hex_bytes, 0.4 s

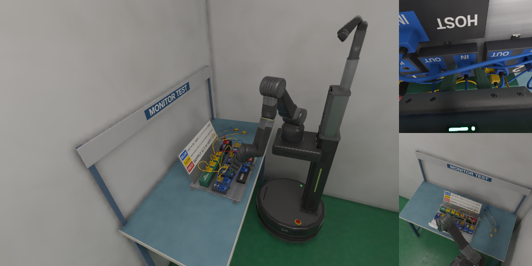R 85 864 891, -44 87 22, -46 0 -89, 32. Base. Camera 920, -7 52 85, 99 13 0

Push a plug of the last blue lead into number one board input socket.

7BF7B859680B80380BB08800800800
